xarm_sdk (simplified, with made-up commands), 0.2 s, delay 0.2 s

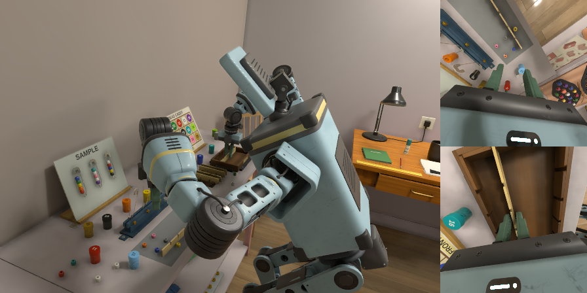R 425 -332 28, 1 -1 -100, -100 1 -1, 13. L 380 417 181, 0 0 -100, -62 79 0, 42. Base. Camera -41 1084 677, 32 -87 -38, -92 -37 8
right.set_servo_cartesian([424.8, -331.8, 28.4, -179.5, -0.4, -90.6])
right.set_gripper_position(99)
left.set_servo_cartesian([379.8, 416.8, 180.9, 179.9, -0.2, -142.0])
left.set_gripper_position(328)
base.move(0.0, 0.0, 0.0)

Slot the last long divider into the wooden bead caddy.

right.set_servo_cartesian([424.6, -331.9, 37.3, -179.5, -0.4, -90.6])
left.set_servo_cartesian([379.8, 416.8, 181.1, 179.9, -0.1, -142.0])
base.move(-0.2, 0.0, 0.0)
